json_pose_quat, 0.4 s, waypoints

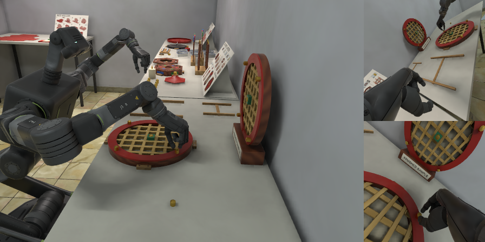R 638 -177 64, 5 0 -100, 100 0 5, 2, tips 15 33 124, 16 56 126, 6 44 74, -10 40 66, -21 39 59. L 402 474 153, 13 -11 -99, -75 64 -17, 27, tips 15 -18 124, 15 -76 125, 6 -44 74, -10 -40 66, -22 -39 60. Base. Camera 669 -1014 547, -2 91 -42, 100 4 4
{"right": {"position": [0.638, -0.177, 0.064], "rotation": [0.017, 0.705, 0.708, 0.018], "gripper": 0.002, "thumb": [0.015, 0.033, 0.124], "index": [0.016, 0.056, 0.126], "middle": [0.006, 0.044, 0.074], "ring": [-0.010, 0.040, 0.066], "little": [-0.021, 0.039, 0.059]}, "left": {"position": [0.402, 0.474, 0.153], "rotation": [0.039, -0.420, 0.903, -0.076], "gripper": 0.027, "thumb": [0.015, -0.018, 0.124], "index": [0.015, -0.076, 0.125], "middle": [0.006, -0.044, 0.074], "ring": [-0.010, -0.040, 0.066], "little": [-0.022, -0.039, 0.060]}, "base": [0.000, 0.000, 0.000]}

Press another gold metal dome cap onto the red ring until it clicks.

{"right": {"position": [0.637, -0.177, 0.053], "rotation": [0.023, 0.706, 0.708, 0.014], "gripper": 0.000, "thumb": [0.015, 0.040, 0.124], "index": [0.017, 0.051, 0.126]}, "left": {"little": [-0.021, -0.039, 0.059]}}
